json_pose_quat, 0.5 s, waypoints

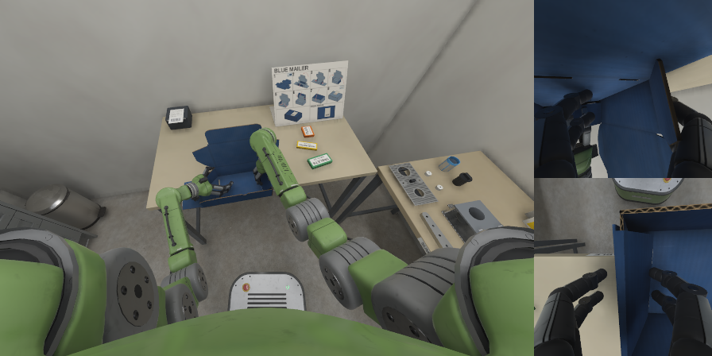R 563 -13 836, 2 -10 -99, -18 98 -10, 58, tips 18 -30 147, 18 44 147, -18 51 146, -18 -38 147. L 561 206 839, 66 -57 -49, 71 68 18, 86, tips 18 51 147, 18 -51 147, -18 -50 147, -18 51 146. Base. Head 0 57. Camera 100 1 1561, 54 0 -84, 0 -100 0
{"right": {"position": [0.563, -0.013, 0.836], "rotation": [0.004, -0.089, 0.995, -0.052], "gripper": 0.058, "thumb": [0.018, -0.030, 0.147], "index": [0.018, 0.044, 0.147], "middle": [-0.018, 0.051, 0.146], "ring": [-0.018, -0.038, 0.147]}, "left": {"position": [0.561, 0.206, 0.839], "rotation": [0.491, 0.383, 0.772, -0.125], "gripper": 0.086, "thumb": [0.018, 0.051, 0.147], "index": [0.018, -0.051, 0.147], "middle": [-0.018, -0.050, 0.147], "ring": [-0.018, 0.051, 0.146]}, "base": [0.000, 0.000, 0.000], "head": [-0.002, 1.002]}

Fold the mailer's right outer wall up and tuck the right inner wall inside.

{"right": {"position": [0.563, -0.014, 0.836], "rotation": [0.003, -0.089, 0.995, -0.052], "gripper": 0.018, "thumb": [0.018, -0.001, 0.143], "index": [0.018, 0.033, 0.149], "middle": [-0.018, 0.022, 0.145], "ring": [-0.018, -0.014, 0.145]}, "left": {"position": [0.558, 0.205, 0.830], "rotation": [0.491, 0.389, 0.771, -0.112], "gripper": 0.085, "thumb": [0.018, 0.049, 0.147], "index": [0.018, -0.051, 0.148], "middle": [-0.018, -0.051, 0.147], "ring": [-0.018, 0.048, 0.147]}}
